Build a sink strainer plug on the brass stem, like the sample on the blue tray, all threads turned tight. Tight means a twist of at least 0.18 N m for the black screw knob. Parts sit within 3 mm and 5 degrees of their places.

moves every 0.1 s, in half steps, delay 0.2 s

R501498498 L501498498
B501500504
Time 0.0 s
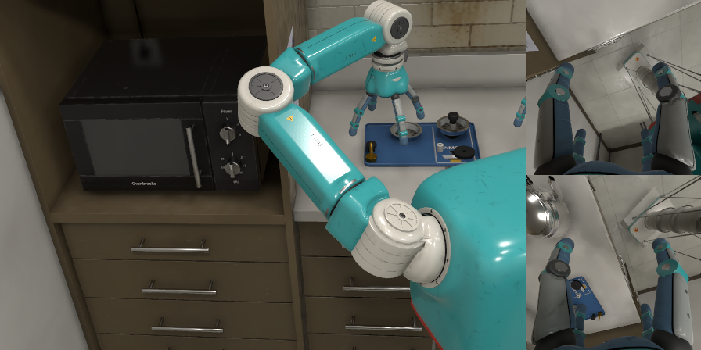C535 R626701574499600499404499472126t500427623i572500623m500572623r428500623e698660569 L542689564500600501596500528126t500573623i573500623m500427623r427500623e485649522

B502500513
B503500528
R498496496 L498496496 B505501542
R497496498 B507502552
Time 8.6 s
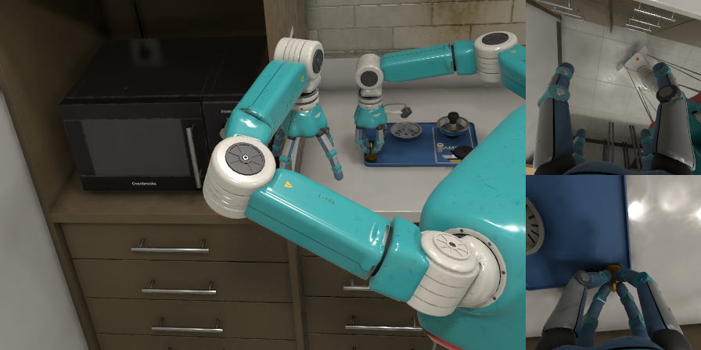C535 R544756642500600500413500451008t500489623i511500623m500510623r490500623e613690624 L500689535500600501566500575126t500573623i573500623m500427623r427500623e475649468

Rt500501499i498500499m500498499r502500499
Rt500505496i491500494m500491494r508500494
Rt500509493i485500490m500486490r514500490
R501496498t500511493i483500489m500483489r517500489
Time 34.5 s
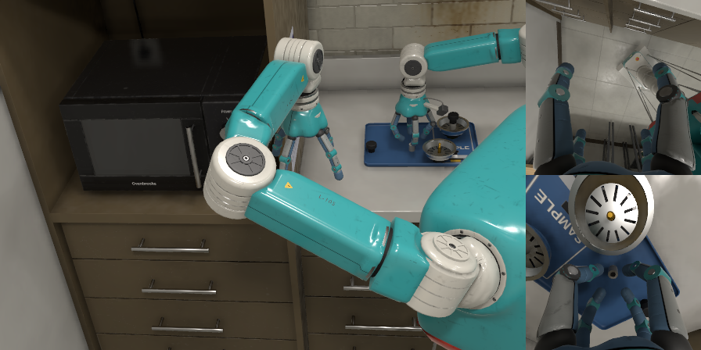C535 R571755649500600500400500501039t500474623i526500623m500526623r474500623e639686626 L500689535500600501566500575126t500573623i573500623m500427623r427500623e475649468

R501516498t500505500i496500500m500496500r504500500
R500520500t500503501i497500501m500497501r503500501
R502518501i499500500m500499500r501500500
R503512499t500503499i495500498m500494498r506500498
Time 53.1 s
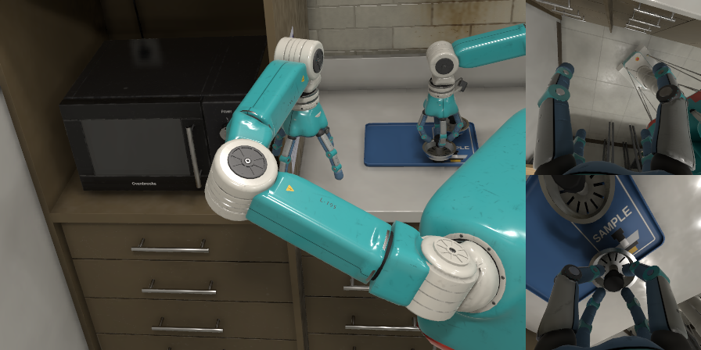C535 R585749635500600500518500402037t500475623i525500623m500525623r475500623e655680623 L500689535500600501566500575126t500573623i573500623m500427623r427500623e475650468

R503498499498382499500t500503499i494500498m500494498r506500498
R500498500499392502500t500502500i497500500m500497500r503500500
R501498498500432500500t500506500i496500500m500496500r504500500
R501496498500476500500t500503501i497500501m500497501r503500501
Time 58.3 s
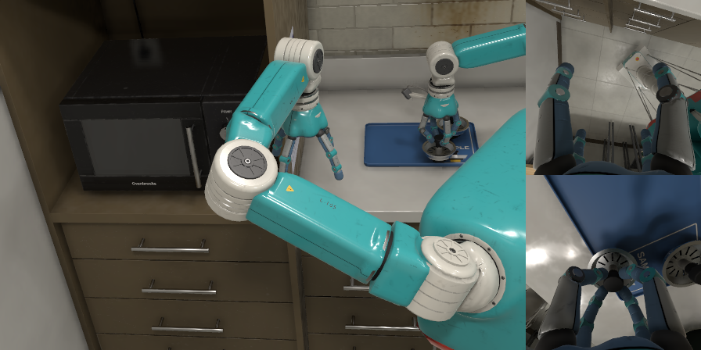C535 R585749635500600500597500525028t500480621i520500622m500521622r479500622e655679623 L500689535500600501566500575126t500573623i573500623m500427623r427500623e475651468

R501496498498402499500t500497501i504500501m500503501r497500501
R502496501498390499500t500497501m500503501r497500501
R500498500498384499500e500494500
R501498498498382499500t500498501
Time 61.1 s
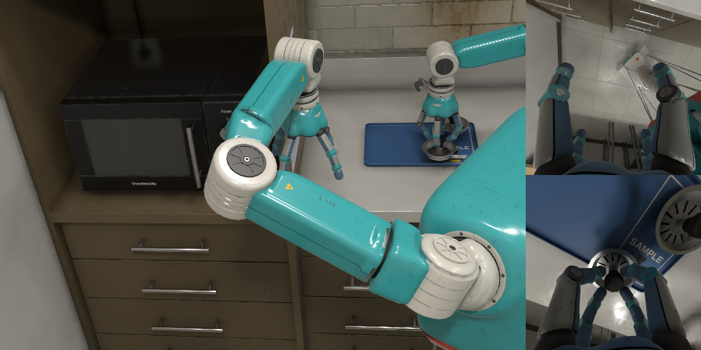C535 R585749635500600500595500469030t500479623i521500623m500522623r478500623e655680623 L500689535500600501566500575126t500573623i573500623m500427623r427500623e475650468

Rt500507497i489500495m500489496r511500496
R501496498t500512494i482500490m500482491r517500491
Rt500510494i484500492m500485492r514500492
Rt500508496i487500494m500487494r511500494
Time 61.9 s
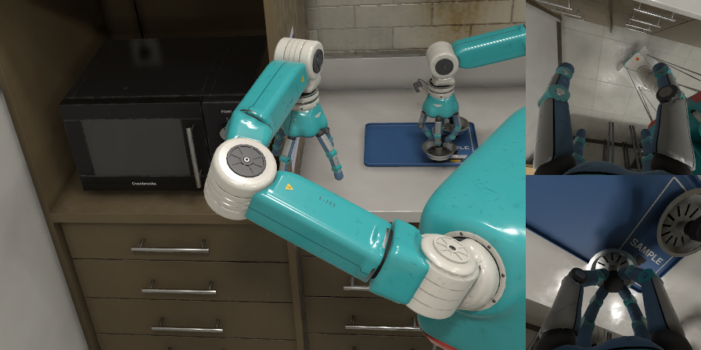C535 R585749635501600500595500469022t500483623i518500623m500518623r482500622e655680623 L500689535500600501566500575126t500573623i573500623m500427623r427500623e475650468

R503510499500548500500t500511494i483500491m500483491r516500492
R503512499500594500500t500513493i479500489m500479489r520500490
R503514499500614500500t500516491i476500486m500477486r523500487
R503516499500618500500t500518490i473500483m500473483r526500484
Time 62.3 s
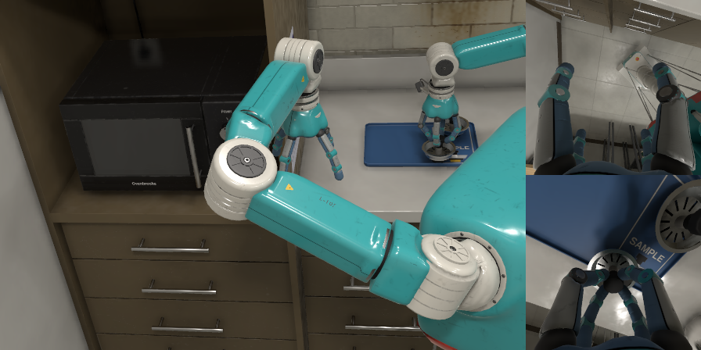C535 R585749635500600500584500446022t500483622i517500622m500518622r482500622e655680623 L500689534500600501566500575126t500573623i573500623m500427623r427500623e475650468

R503516499500620500500t500518489i473500482r526500483
R503516499500620500500t500519489i472500482m500473483
R501516498500618500500m500472482r527500483e497500501
R501516498500618500500t500520488i470500480m500471481r528500481
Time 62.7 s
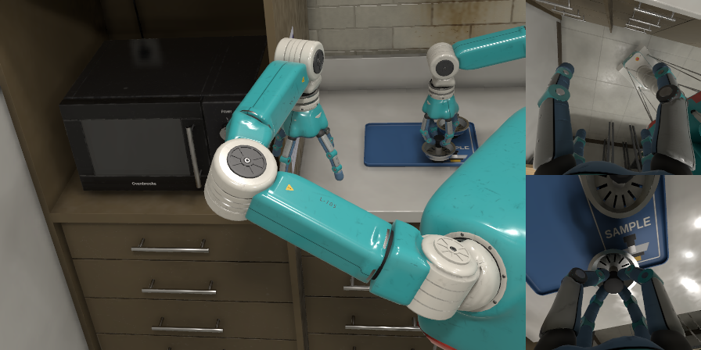C535 R585750635500600500511500401021t500483622i517500622m500518622r483500622e656681623 L501689534500600501566500575126t500573623i573500623m500427623r427500623e475650468

R503516499500620500500r529500481
R502516501500620500500
R500514500500618500500
R500514500500618500500
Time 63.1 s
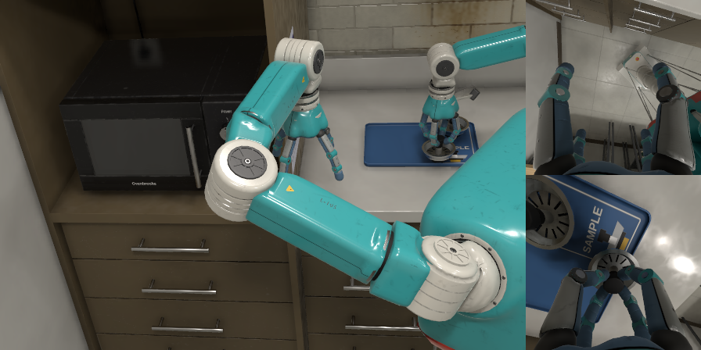C535 R585750635499600500430500429021t500483622i517500622m500517622r483500621e655681623 L501689534500600501566500575126t500573623i573500623m500427623r427500623e475650468

R502516501500618500500
R502516501500620500500e497500501
R502514501500620500500
R502514501500618500500
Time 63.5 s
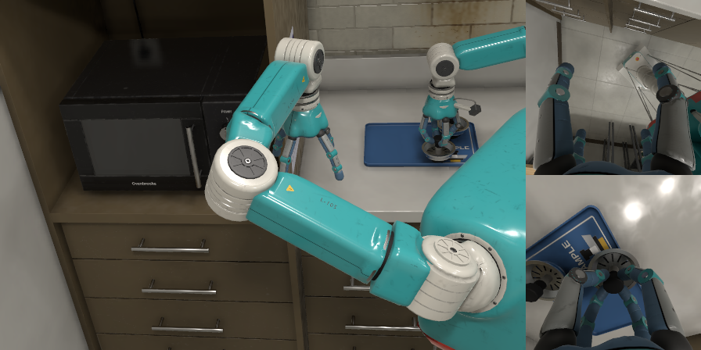C535 R585750635500600500400500509021t500483622i517500622m500517621r483500621e655680623 L501689534499600501566500575126t500573623i573500623m500427623r427500623e475650468

R502514501500620500500
R502514501500620500500
R502514501500618500500
R502514501500618500500
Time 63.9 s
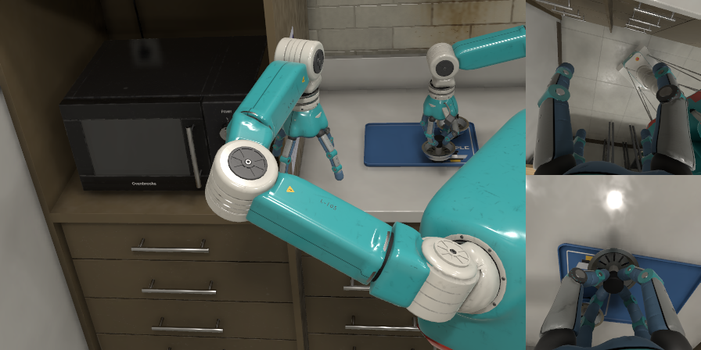C535 R585750635500600500445500584021t500483622i517500622m500517622r483500622e655681623 L501689534499600501566500575126t500573623i573500623m500427623r427500623e475651468

R503514499500620500500
R503514499501620498500
R502514501501618498500e496502502
R504514501500618500500e497496501
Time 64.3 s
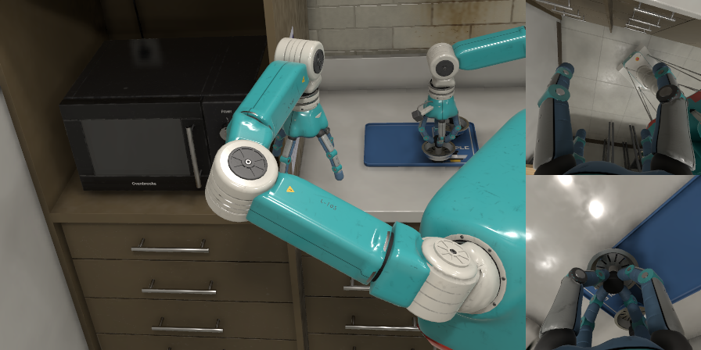C535 R585750635499600500530500595021t500484622i517500622m500517622r483500621e655681623 L501689534500600501566500575126t500573623i573500623m500427623r427500623e475651468

R504514501500620500500
R503514499500610500500
R503514499500570500500
hold
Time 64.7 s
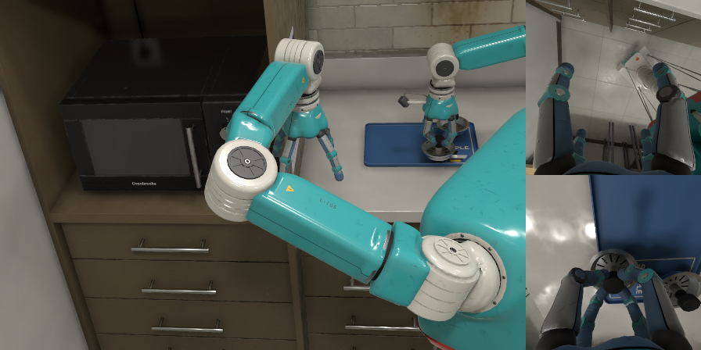C535 R585750635500600500593500537021t500484622i517500622m500517622r483500621e655680623 L500689534500600501566500575126t500573623i573500623m500427623r427500623e475650468

R503514499499506497500
hold
hold
R504502501t500516491i476500486m500477486r523500486
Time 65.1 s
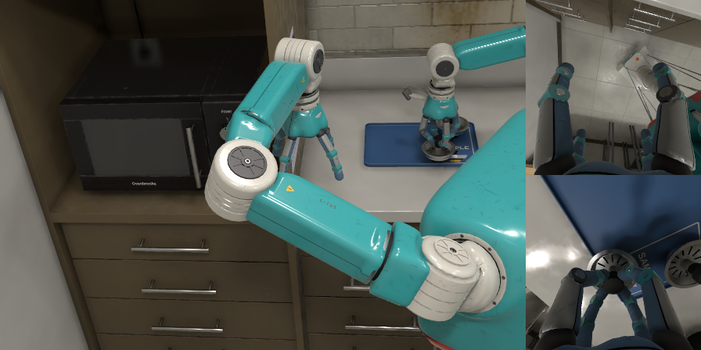C535 R585750635500600501599500517021t500484622i517500622m500518622r483500621e655680623 L500689534500600501566500575126t500573623i573500623m500427623r427500623e475650468

R503494499t500506497i491500496m500491496r508500496
R503492499t500499500i501500500m500501500r499500500
R504494498500498500500t500498500i502500500m500502500r498500500
R501494498500488500500t500497500i502500500m500502500r498500500
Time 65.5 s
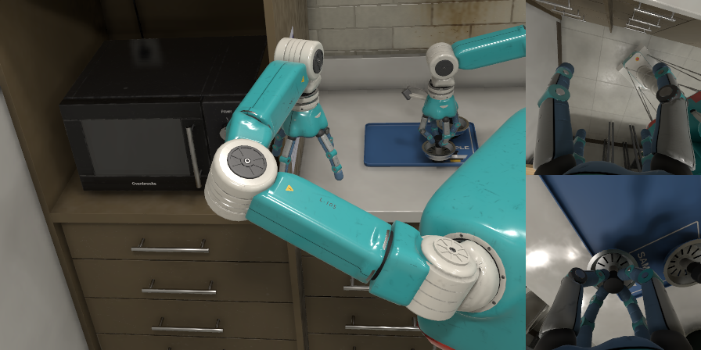C535 R585749635500600500599500517022t500483622i518500622m500518622r482500622e655680623 L500689535500600501566500575126t500573623i573500623m500427623r427500623e475650468

R501496498500472500500t500497500i503500500m500503500r497500500
R500498500500446500500t500497500
R501498498500422500500i503500500r498500500
R501498498498402499500t500497500i503500500m500502500r497500500
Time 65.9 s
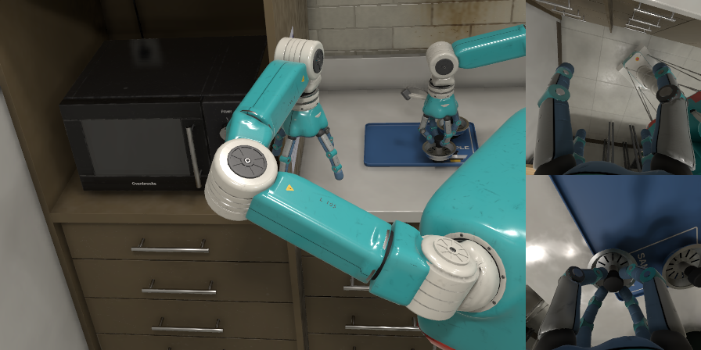C535 R585749635500600500595500532029t500479622i521500622m500522622r479500622e655680623 L500689535500600501566500575126t500573623i573500623m500427623r427500623e475650468

R503498499498390499500t500497501i503500501m500502501r497500501
R500498500497384501500m500502501
R501496498499382502500m500502501r498500501e500496500
R501498498500382500500t500499500i501500500
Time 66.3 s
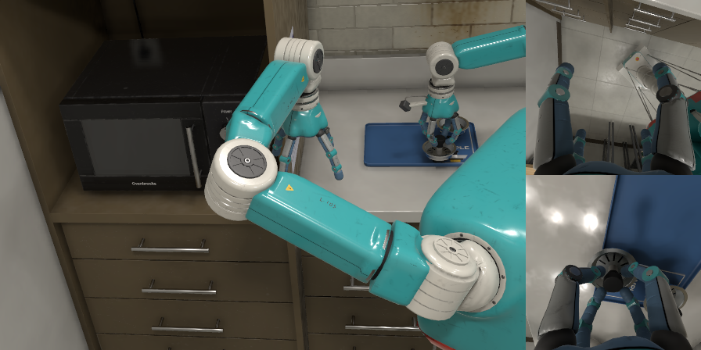C535 R585749635500600500546500589035t500476623i524500623m500524623r476500623e656681623 L500689535500600501566500575126t500573623i573500623m500427623r427500623e475650468

R501498498500382500500m500501500
R501498498498382499500
R501496498498382499500
R501498498498382499500
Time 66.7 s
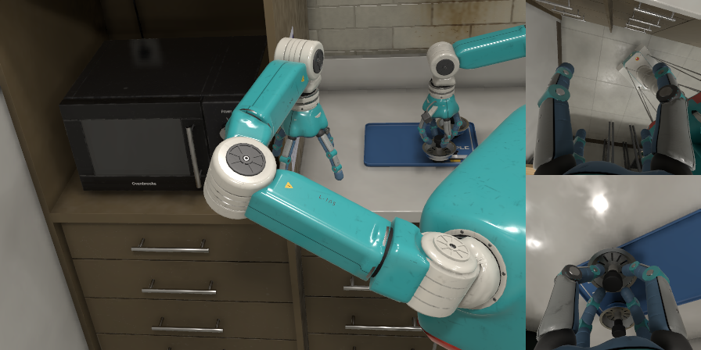C535 R585749635500600500459500591037t500474623i525500623m500525623r475500623e656680623 L500689535500600501566500575126t500573623i573500623m500427623r427500623e475650468

R501498498500382500500e498494499
R500498500500382500500
R502496501498384499500
R503496499498384499500
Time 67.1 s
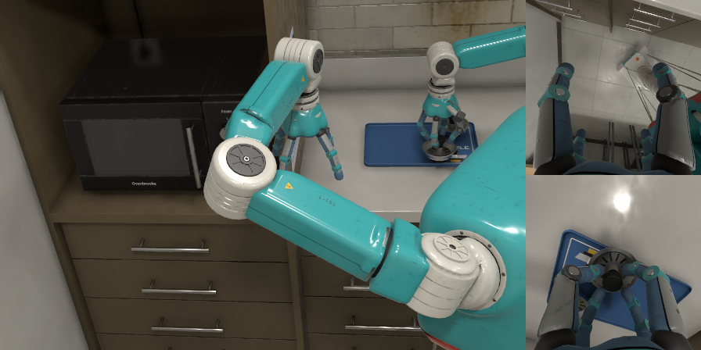C535 R585749635500600500403500525038t500474623i525500623m500525623r475500623e656680623 L500689535500600501566500575126t500573623i573500623m500427623r427500623e475651468

R502498497500382500500
R501498498500382500500
R500498500498382499500
R500498500498384499500e497494501
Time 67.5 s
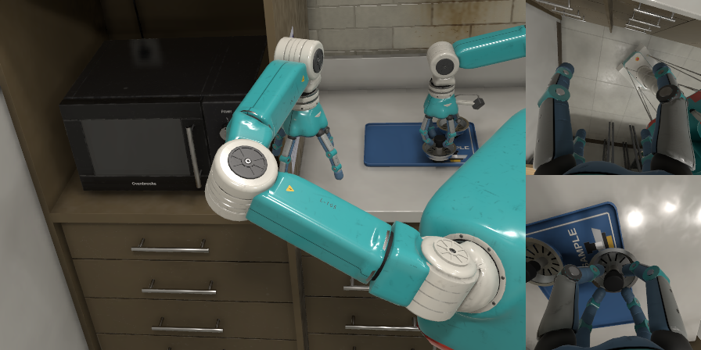C535 R585749635500600500420500440038t500474623i525500623m500525623r475500623e656681623 L500689535500600501566500575126t500573623i573500623m500427623r427500623e475651468

R501498498500384500500
R501496498500382500500
R501498498498382499500
R501498498498382499500
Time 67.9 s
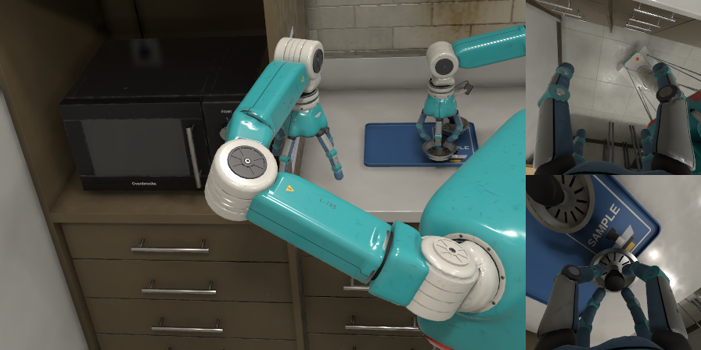C535 R585749635500600500495500400038t500474623i525500623m500525623r475500623e656680623 L500689535500600501566500575126t500573623i573500623m500427623r427500623e475651468

R501496498500382500500i499500500m500499500r501500500
R501496498500382500500t500504499i494500498m500494498r506500498
R503498499498390499500t500503500i497500500m500497500r503500500e500494500
R503498499498432499500t500504500i496500500m500496500r504500500
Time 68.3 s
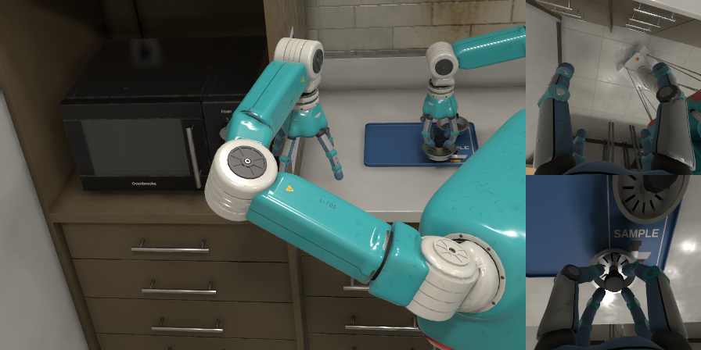C535 R585749635500600500575500434037t500474623i525500623m500525623r475500623e656681623 L500689535500600501566500575126t500573623i573500623m500427623r427500623e475651468

R500496500500476500500t500503501i497500501m500497501r503500501
Rt500504500i496500500m500496500r504500500
Rt500505500i496500500m500495500r505500500
Rt500504498i494500497m500493497r507500497
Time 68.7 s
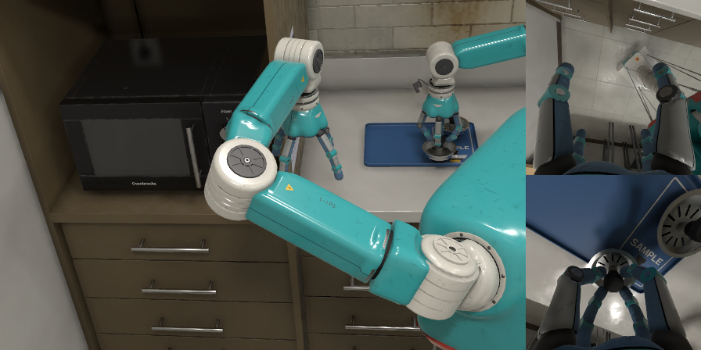C535 R585749635501600500596499471028t500479623i520500623m500520623r480500623e655680623 L500689535500600501566500575126t500573623i573500623m500427623r427500623e475650468

Rt500510494i483500491m500483491r517500491
Rt500517490i474500484m500474484r526500484
Rr525500484
Rt500518489i472500481m500471481r528500481
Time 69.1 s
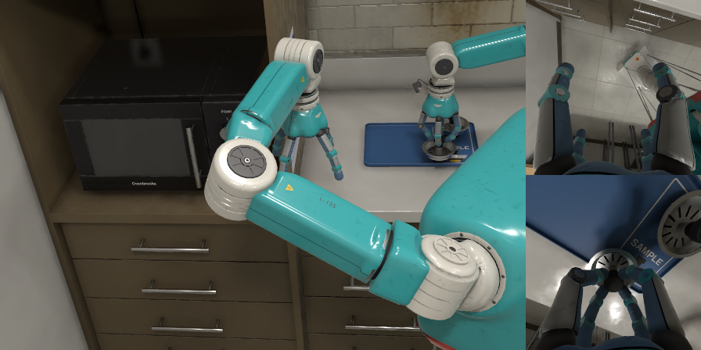C535 R585749635501600500595499470022t500483622i518500622m500518623r482500623e655680623 L500689535500600501566500575126t500573623i573500623m500427623r427500623e475650468

R501498498t500519488i471500480m500471480r529500480
R501502498
R501508498500508500500m500470479r530500479
R501510498500550500500
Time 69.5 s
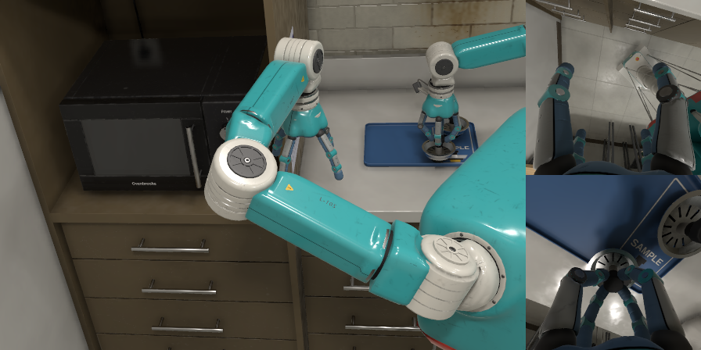C535 R585749635501600500595500470021t500483621i517500622m500517622r483500622e655680623 L500689535500600501566500575126t500573623i573500623m500427623r427500623e475650468

R503514499502594501500
R503516499502612501500
R504516498500618500500
R503518499500620500500
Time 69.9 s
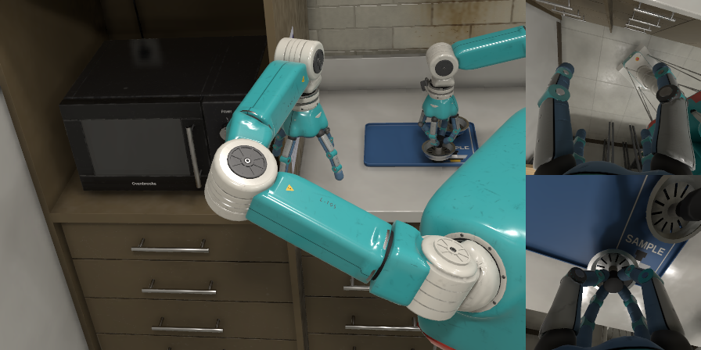C535 R585750635500600501572501430021t500483621i517500622m500517622r483500622e655681623 L501689534500600501566500575126t500573623i573500623m500427623r427500623e475650468

R503518499500618500500
R503516499500618500500t500520488i470500480e497500501
R503516499499620502500
R503516499500618500500
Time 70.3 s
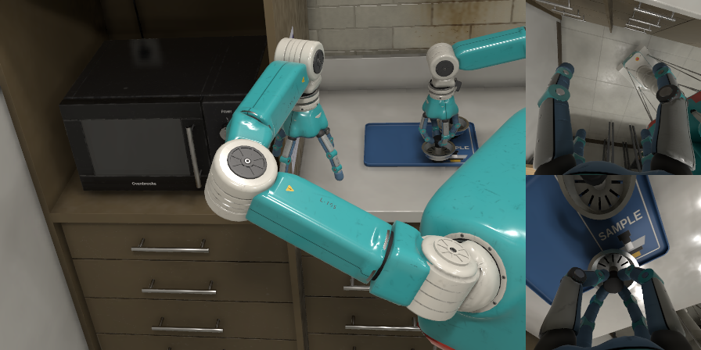C535 R585750635500600501491501400021t500483621i517500621m500517621r483500622e655681623 L501689534500600501566500575126t500573623i573500623m500427623r427500623e475650468

R503516499498620499500
R503516499500618500500
R503516499500618500500
R503516499500618500500
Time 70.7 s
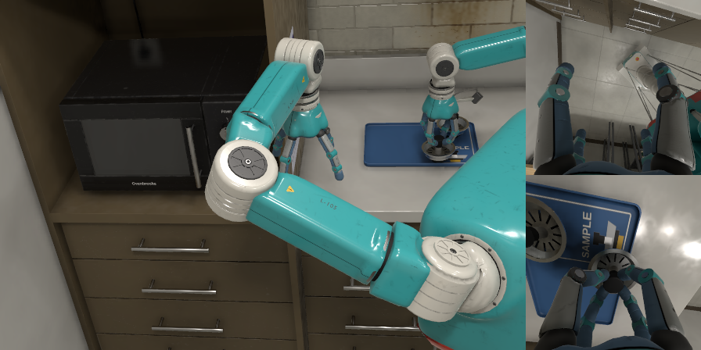C535 R585750635499600500417500445021t500483621i517500621m500517621r483500622e656681623 L501689534500600501566500575126t500573623i573500623m500427623r427500623e475650468

R503516499500620500500
R503516499500620500500e497500501
R503516499500618500500
R503516499500618500500
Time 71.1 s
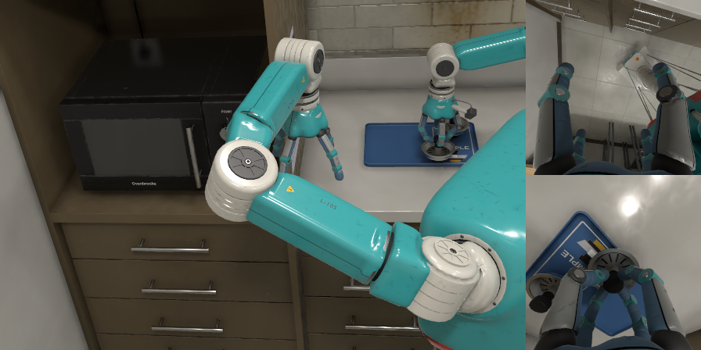C535 R585750635499600501405499530021t500483621i517500621m500517621r483500622e656681623 L501689534499600501566500575126t500573623i573500623m500427623r427500623e475651468

R503516499500620500500
R503516499498620499500
R503516499498620499500
R503516499500618500500
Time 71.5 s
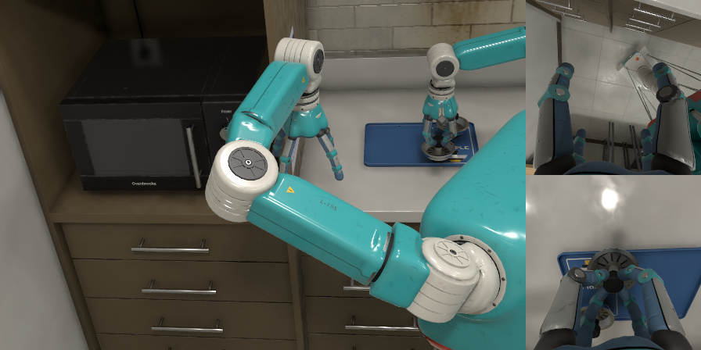C535 R585750635499600501463499593021t500483621i517500621m500517621r483500622e655681623 L501689534500600501566500575126t500573623i573500623m500427623r427500623e475651468

R504516498500620500500
R504516498500620500500
R503516499500618500500e496502502
R503516499500618500500e497498501
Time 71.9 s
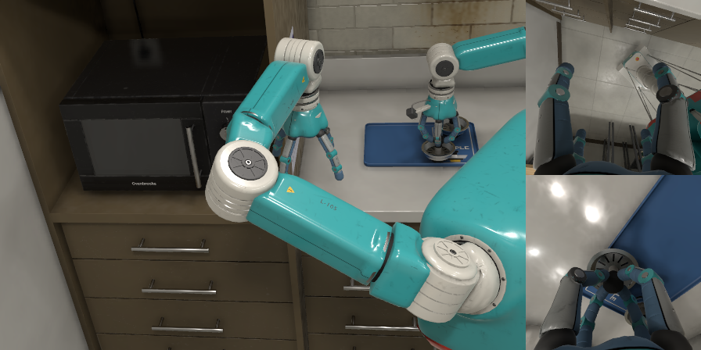C535 R585750635499600500550500587021t500483621i517500621m500517621r483500622e656682623 L501689534500600501566500575126t500573623i573500623m500427623r427500623e475651468

R504516498500612500500
R504516498498570499500
hold
hold
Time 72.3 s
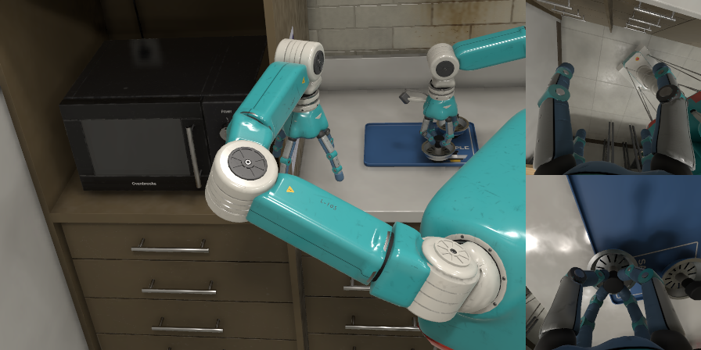C535 R585750635499600501597500523021t500483621i517500621m500517621r483500622e655681623 L500689534500600501566500575126t500573623i573500623m500427623r427500623e475651468

hold
R504504498t500515492i476500486m500476486r524500486
R504494498t500505497i491500496m500491496r509500496
R503494499t500499500i501500500m500501500r499500500
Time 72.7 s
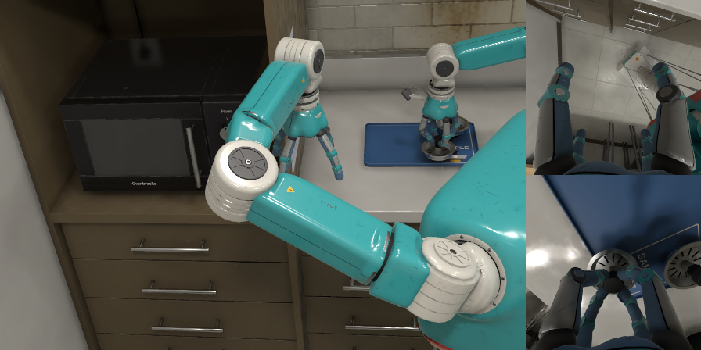C535 R585750635499600500598500519021t500483621i517500622m500517622r483500622e655681623 L500689534500600501566500575126t500573623i573500623m500427623r427500623e475651468

Rt500498500i502500500m500502500r498500500
R501496498500490500500t500497500i502500500m500502500r498500500
R501496498500474500500t500497500i502500500m500502500r498500500
R501498498500450500500
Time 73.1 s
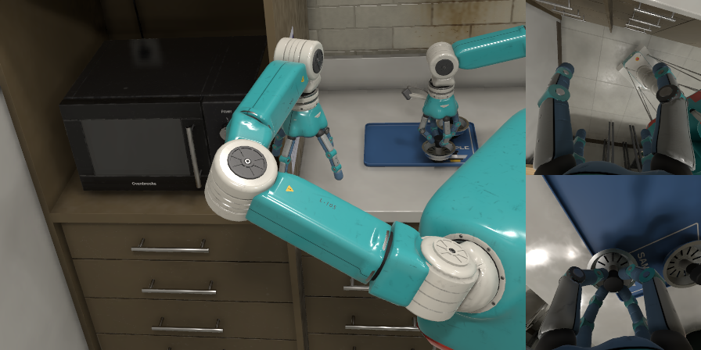C535 R585749635500600500598500520026t500481622i519500622m500520622r480500622e656681623 L500689535500600501566500575126t500573623i573500623m500427623r427500623e475651468

R501498498500428500500i503500500m500503500r497500500
R501496498500408500500t500498501i504500500m500504500r496500500
R501498498498396499500t500497501
R503498499498390499500t500497501i503500501m500503501r497500501
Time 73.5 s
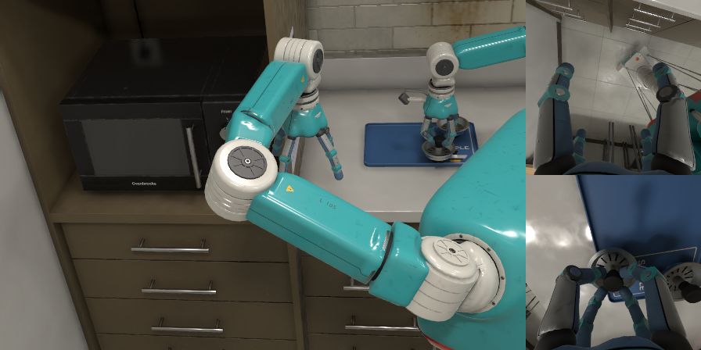C535 R585749635500600500580500560031t500478622i522500622m500522622r478500622e656681623 L500689535500600501566500575126t500573623i573500623m500427623r427500623e475651468

R503498499498390499500
R501498498500390500500e500496500
R500498500500390500500
R500498500498390499500
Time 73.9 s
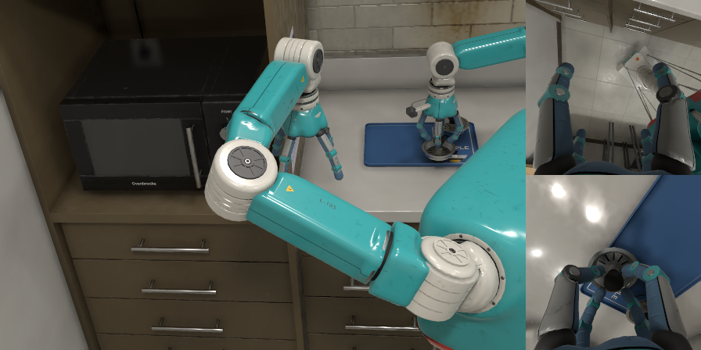C535 R585749635500600500511500599037t500475623i525500623m500525623r475500623e656681623 L500689535500600501566500575126t500573623i573500623m500427623r427500623e475650468

R501498498498390499500
R501496498500390500500
R501496498500388500500
R501498498498390499500
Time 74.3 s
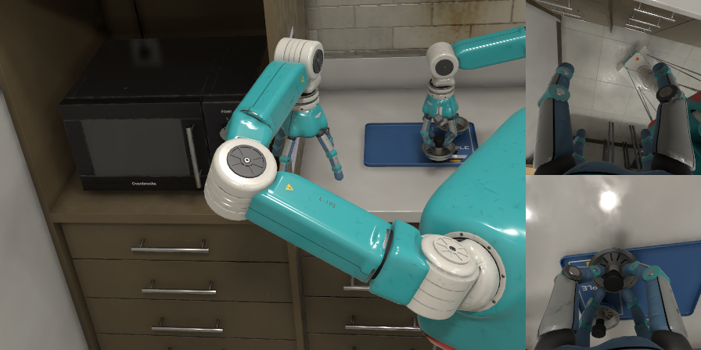C535 R585749635500600500433500575037t500475623i525500623m500526623r474500623e656681623 L500689535500600501566500575126t500573623i573500623m500427623r427500623e475650468

R501498498498390499500e497498501
R501498498498390499500
R503498499498390499500
R503498499498390499500
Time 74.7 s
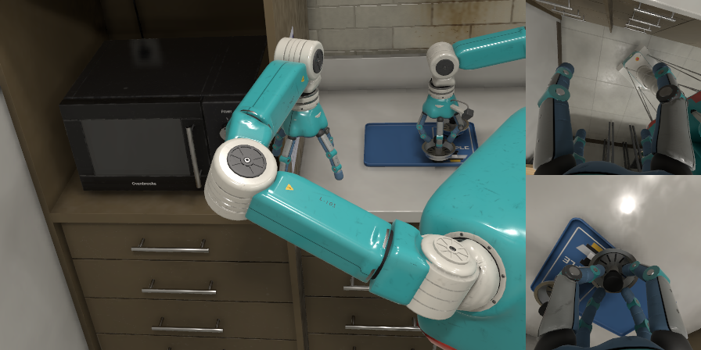C535 R585749635500600500400500500037t500475623i525500623m500526623r474500623e656681623 L500689535500600501566500575126t500573623i573500623m500427623r427500623e475650468

R500498500500390500500
R500498500500390500500e498494499
R501496498498390499500i499500500m500499500r501500500
R501494498498390499500t500503499i494500498m500494498r506500498
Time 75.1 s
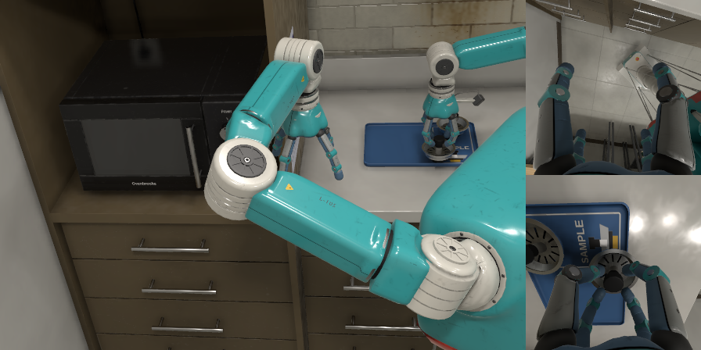C535 R585749635500600500433500426037t500475623i525500623m500526623r474500623e656681623 L500689535500600501566500575126t500573623i573500623m500427623r427500623e475651468

R501496498499396502500t500501500i499500500m500498500r501500500
R501500498500436500500t500503499i495500498m500495498r505500498
Rt500499501i502500501m500502501r499500501
Rt500499501m500502501
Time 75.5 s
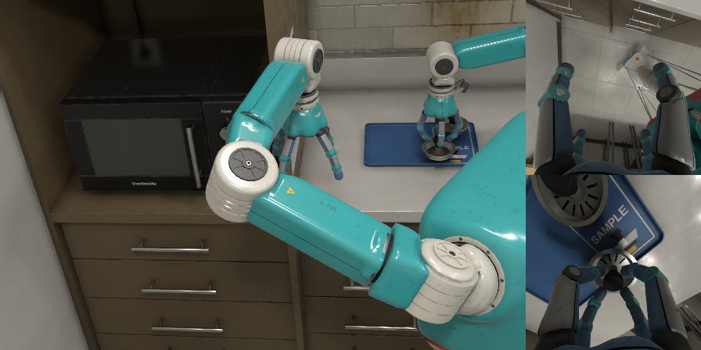C535 R585749635500600500503500400033t500477622i522500622m500523623r477500623e656682623 L500689535500600501566500575126t500573623i573500623m500427623r427500623e475651469

Rt500502501i498500501m500498501r502500501
Rt500508500i496500500m500496500r504500500
Rt500505500i495500500m500495500r505500500
Rt500505500i495500500m500495500r505500500
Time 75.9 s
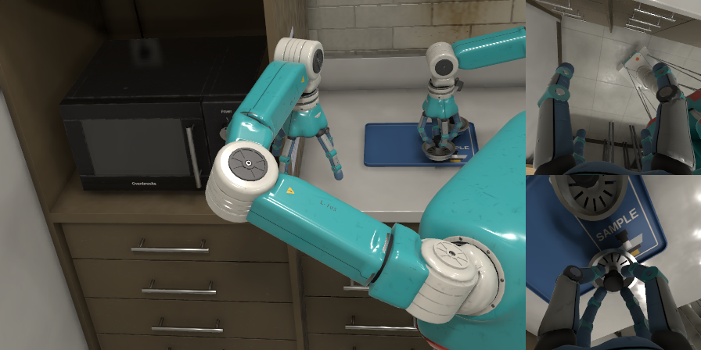C535 R585749635500600500507500400031t500478623i522500623m500522623r478500623e656682623 L500689535500600501566500575126t500573623i573500623m500427623r427500623e475651469

Rt500500499i495500500m500499500r505500500
Rt500507497i492500496m500492496r508500496
Rt500517491i478500487m500477487r523500487
Rt500525484i467500475m500467476r533500475
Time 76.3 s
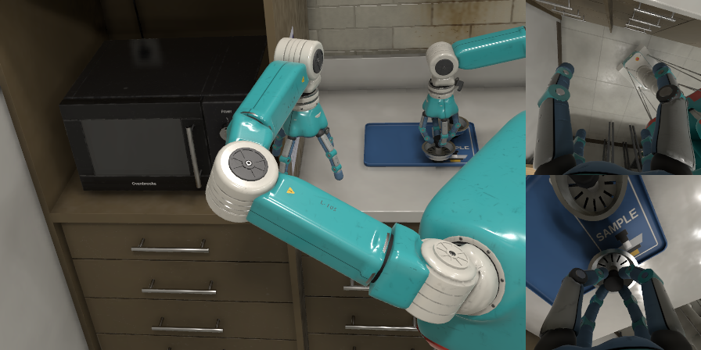C535 R585749635500600500507500400024t500482623i518500624m500519623r482500624e656682623 L500689535500600501566500575126t500573623i573500623m500427623r427500623e475651469

Rt500525484m500467476r534500475
Ri468500476r533500475
Rt500525484i467500475m500466475r534500474
R501500498t500525483
R501504498
hold
Ri466500474m500465474r534500473
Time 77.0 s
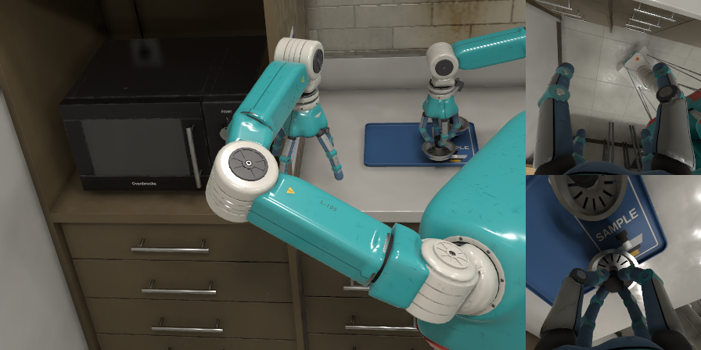C535 R585749635500600500506500400020t500484622i517500622m500517622r483500622e656682623 L500689535500600501566500575126t500573623i573500623m500427623r427500623e475651469

hold
hold
R501506498500510500500i465500473m500465473r535500473
R501512498500528500500
R501516498500552500500r535500472
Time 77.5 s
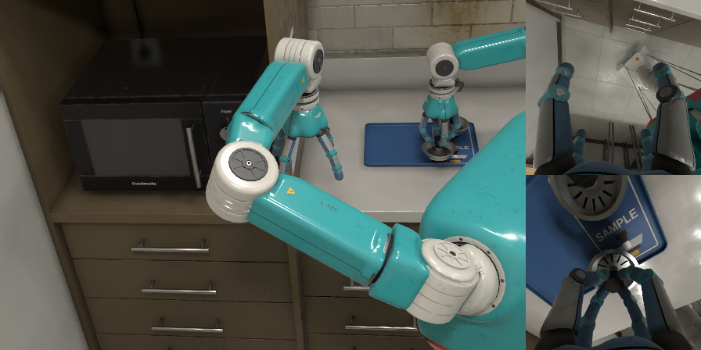C535 R585750635500600500506500400020t500484622i517500622m500517622r483500622e656682623 L500689535500600501566500575126t500573623i573500623m500427623r427500623e475651469

R501522498499576502500
R503528499499590502500
R503530499498596499500t500526481i465500472m500464472
R501532498498596499500
